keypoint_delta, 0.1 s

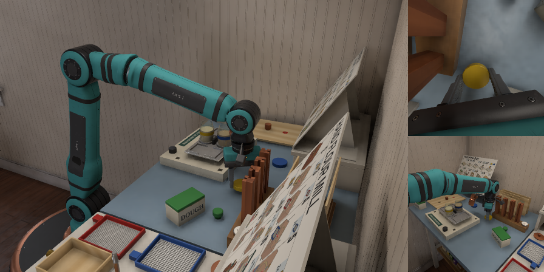R 105 587 869, 0 100 0, -100 0 -6, 52. Base. Camera 616, -1 44 90, 100 2 0

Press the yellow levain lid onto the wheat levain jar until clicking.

R500490500490501499510501501
